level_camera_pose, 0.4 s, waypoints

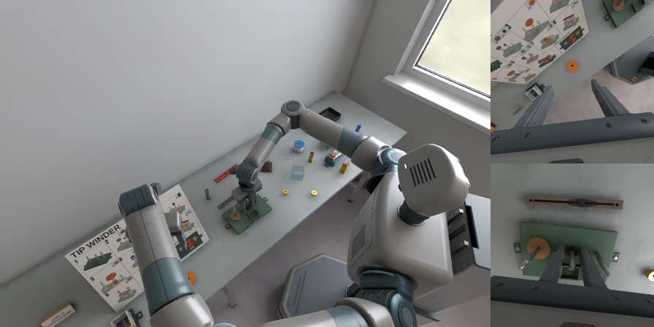R 1 1047 601, 0 100 0, 81 0 59, 34. L -235 751 292, 0 100 0, 98 0 19, 82. Base. Camera 1077, -1 77 63, 100 1 0
R500762400500600500581500559034 L441688323500600500598500519082 B500500500

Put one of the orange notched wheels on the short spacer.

R503734405500600500582500558034 L442720323
